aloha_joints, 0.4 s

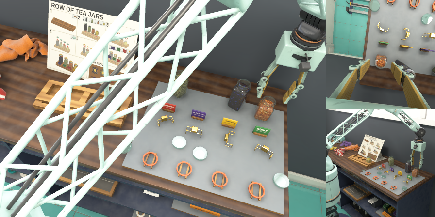R joints 35 48 81 0 51 -36, 773 -517 973, 0 0 -100, -3 100 0, 84. Torso joints 147. Base. Camera 50 -271 1656, 60 15 -78, 29 -96 4
[0.608, 0.840, 1.419, 0.002, 0.884, -0.636, 0.48, 0.147, 0.000, 0.000, 0.000]

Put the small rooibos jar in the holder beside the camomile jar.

[0.605, 0.850, 1.425, 0.001, 0.867, -0.625, 0.48, 0.147, 0.000, 0.000, 0.000]
